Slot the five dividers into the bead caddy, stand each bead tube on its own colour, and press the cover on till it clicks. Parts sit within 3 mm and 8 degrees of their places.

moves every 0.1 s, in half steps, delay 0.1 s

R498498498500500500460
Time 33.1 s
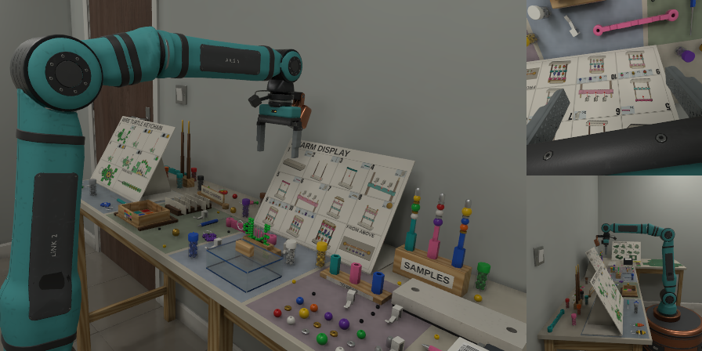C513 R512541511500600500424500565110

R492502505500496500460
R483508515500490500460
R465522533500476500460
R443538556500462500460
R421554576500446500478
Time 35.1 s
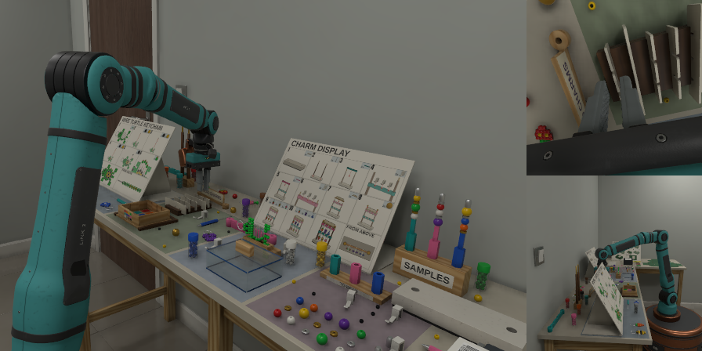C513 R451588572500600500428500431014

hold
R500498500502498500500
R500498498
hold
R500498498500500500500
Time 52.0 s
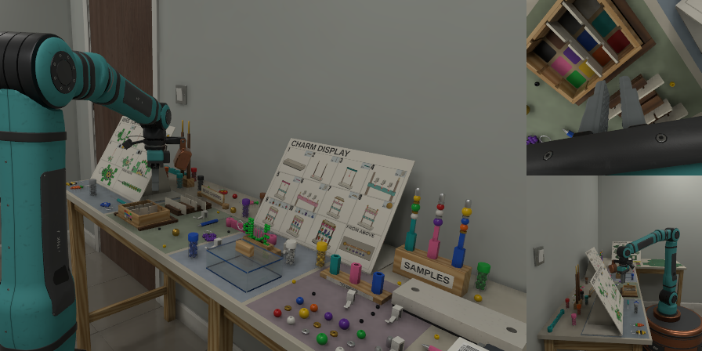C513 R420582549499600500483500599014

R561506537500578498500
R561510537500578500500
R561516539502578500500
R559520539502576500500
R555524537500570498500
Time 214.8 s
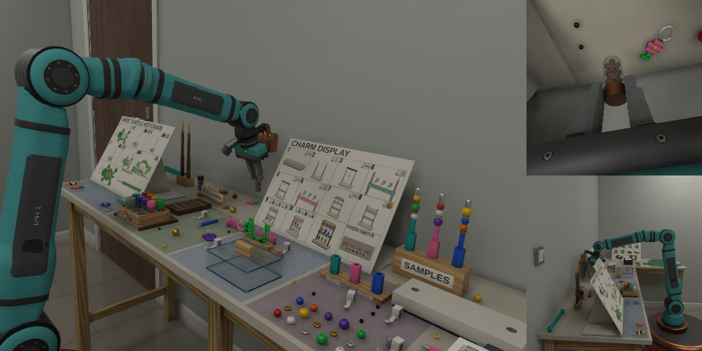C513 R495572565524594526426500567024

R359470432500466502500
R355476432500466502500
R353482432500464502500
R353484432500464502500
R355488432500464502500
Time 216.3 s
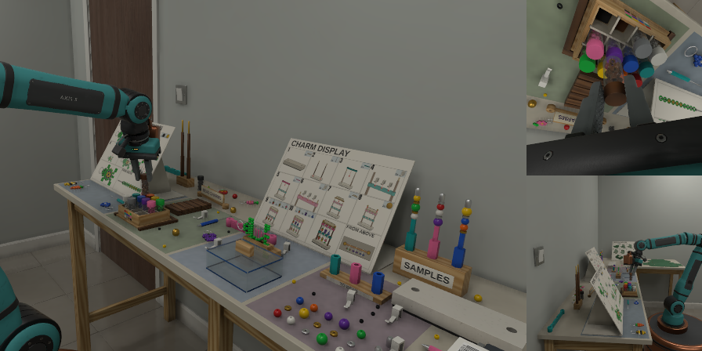C513 R412570526502594535400501504024

hold
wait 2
R500498500
hold
hold
R498508500
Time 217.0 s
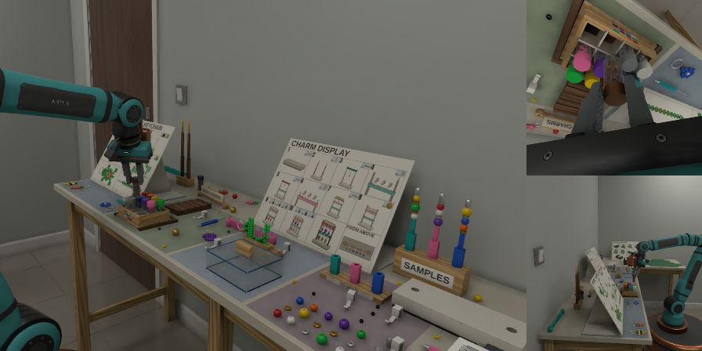C513 R409571525501594535400500501024

R498520500498500502500
R498540500
R500554500
R500556498
R500552498
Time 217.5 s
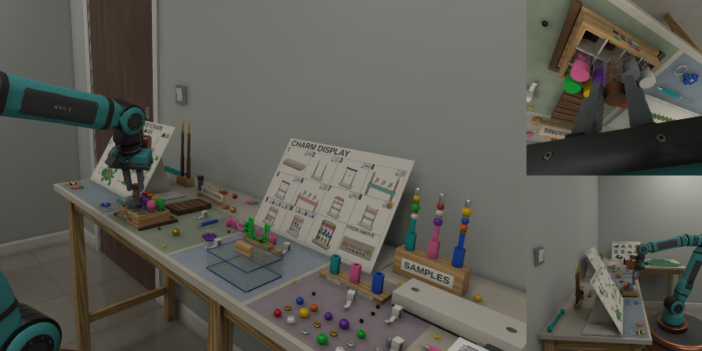C513 R409579526500594533400499501024

R498544498
R498542498
R498536498
R498532498
R500520500
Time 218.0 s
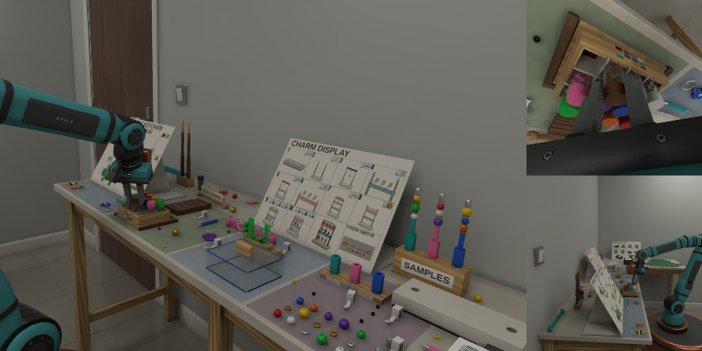C513 R409588525500594534400499501024

hold
hold
hold
R498498498500500500510
R498498498500500500507
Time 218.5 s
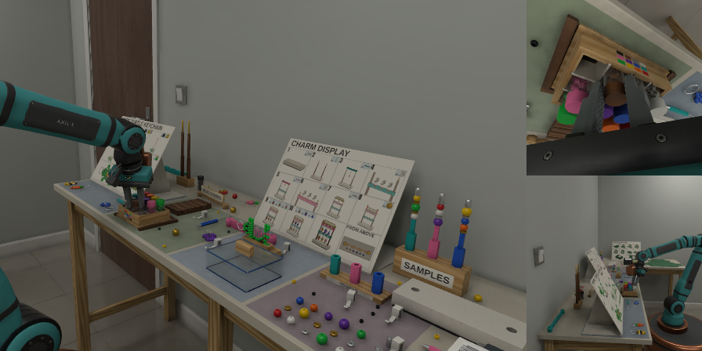C513 R409589525500594534400499501034

hold
hold
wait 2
R500486500
R500470500
R502448504500498498500
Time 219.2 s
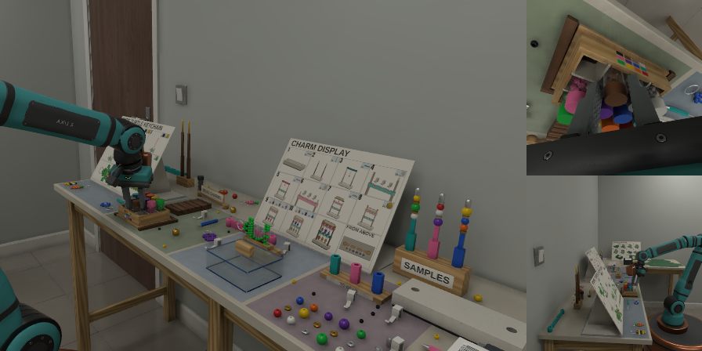C513 R409588525500594534400499501031

R507434511500494500500
R523434532498484500500
R543446558496470500500
R567466588494456500500
R581482607494446500513
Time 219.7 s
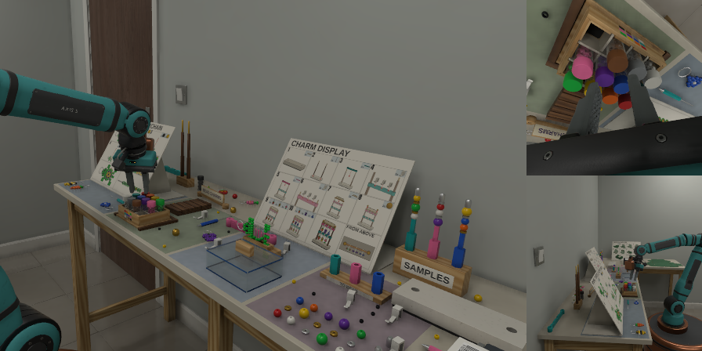C513 R414577531497595532400500491031

R591496618494440500500
R592504620494438498500
R592510622496438498500
R590512622496436498500
R588514624498436498500
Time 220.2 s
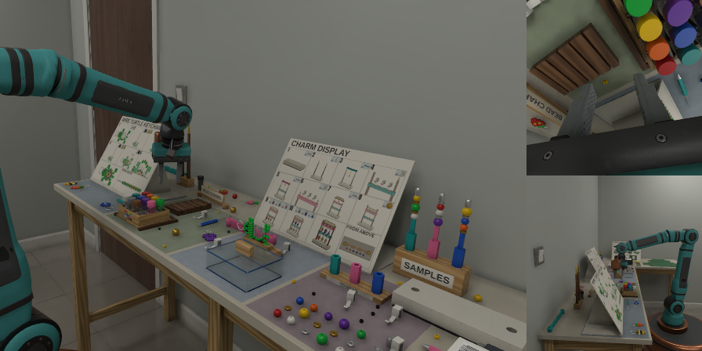C513 R432576555486596524413499451044

R584516625498436498500
R577514631498434498500
R567512636496432498500
R549510640496430496500
R528506645499428494500
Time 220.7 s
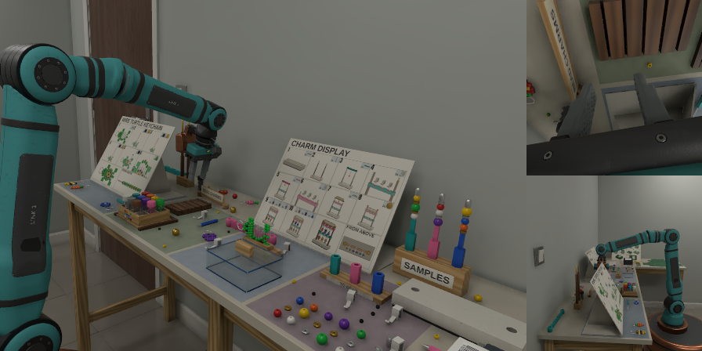C513 R448580582478597513445499416044

R502502647499428492500
R480498647501426490500
R467500636501432490500
R460502617501438492500
R465504587500454494500
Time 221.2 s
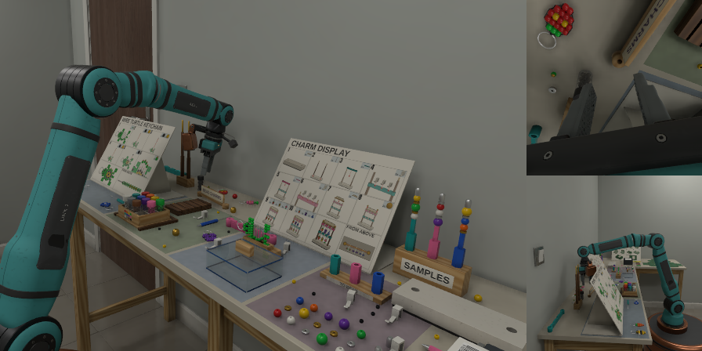C513 R448581612480598501494500400044

R475504558502468496500
R485502531502482498500
hold
hold
hold
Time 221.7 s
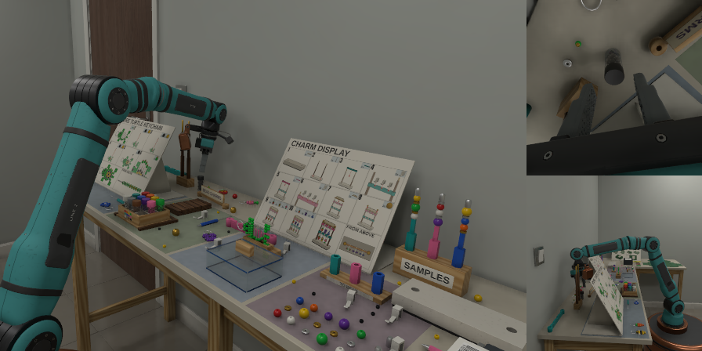C513 R443582622483598498513500401044

hold
R500506496
R500518496
R500534496
R500542496
R500542496
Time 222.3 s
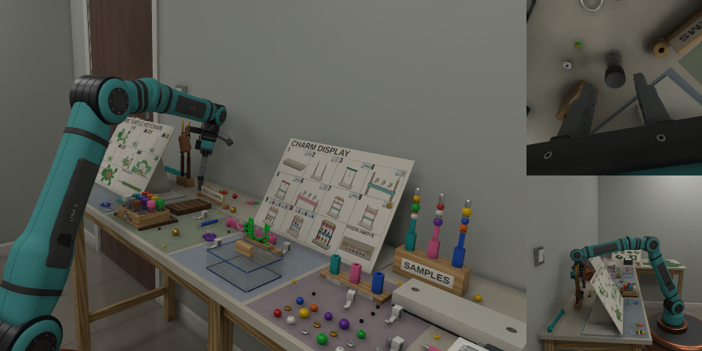C513 R443585622483598498513500401044

R500534496
R500520498
R500508498
hold
R500496498500500500460
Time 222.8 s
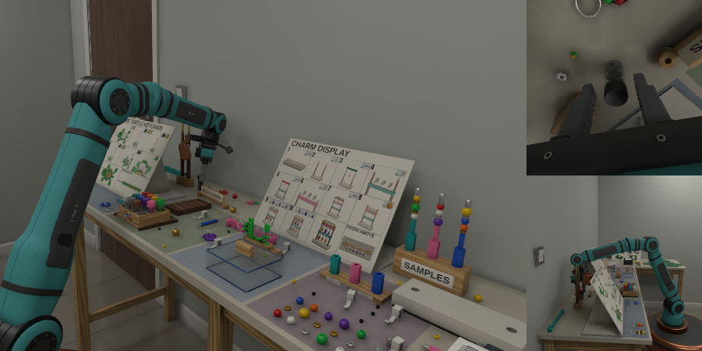C513 R443591622483598498513500401044

R500496498500500500460
R500496498500500500460
R500498498500500500475
hold
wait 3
R500484496
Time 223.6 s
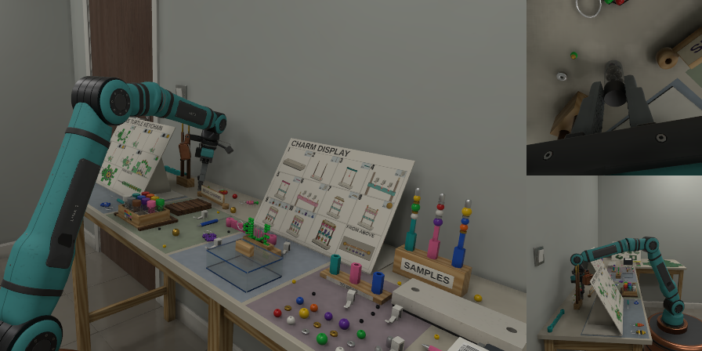C513 R443591622483598497513500401024

R500470496
R500446496
R500430496
R505420488500506500500
R514418473500514500500
